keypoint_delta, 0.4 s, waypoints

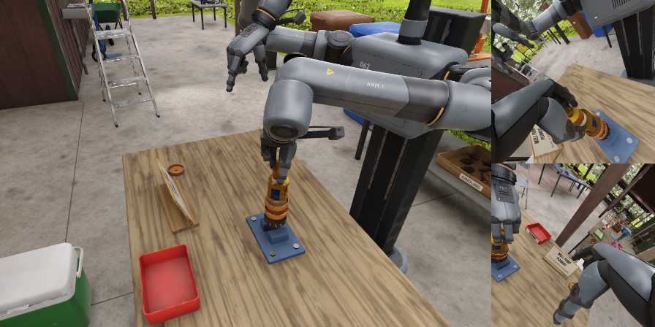R 3 286 775, 0 100 0, -84 0 -54, 71, tips 17 -13 122, 29 105 124, 6 44 75, -13 40 67. L 78 406 547, -2 100 1, 4 1 -100, 40, tips 16 -18 124, 26 -75 125, 6 -75 124, -13 -41 66. Base. Camera 625, 0 58 82, 100 -1 0

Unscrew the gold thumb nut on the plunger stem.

R500500501496500497504500501t500500500i500500500m500499500r500500500 L498501501458500512548500488t500500500i500501500m500500500r500500500 B500500500
